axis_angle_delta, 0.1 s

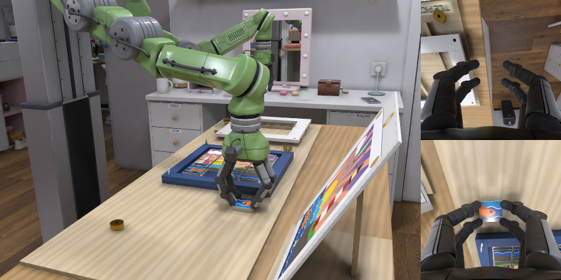R 654 -368 31, 0 0 -100, -100 4 0, 31, tips 18 -23 145, 18 24 145, -18 24 146, -18 -24 146. L 485 426 124, 0 0 -100, 10 100 0, 39, tips 18 27 147, 18 -28 146, -18 -28 146, -18 28 147. Base. Camera 884 -1132 400, -36 89 -29, 93 36 -3

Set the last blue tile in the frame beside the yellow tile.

right position: -0.1 0.0 -0.2; rotation: 0.14 0.84 0.52 0.1; gripper: 1.4; thumb: 0.0 0.4 0.0; index: 0.0 -0.8 -0.2; middle: 0.0 -0.8 -0.2; ring: 0.0 0.7 -0.2
left position: 0.0 0.0 0.0; rotation: -0.78 0.63 0.03 0.1; thumb: 0.0 0.1 0.0; index: 0.0 0.0 0.0; middle: 0.0 0.0 0.0; ring: 0.0 0.0 0.0
base: 0.0 0.0 0.0
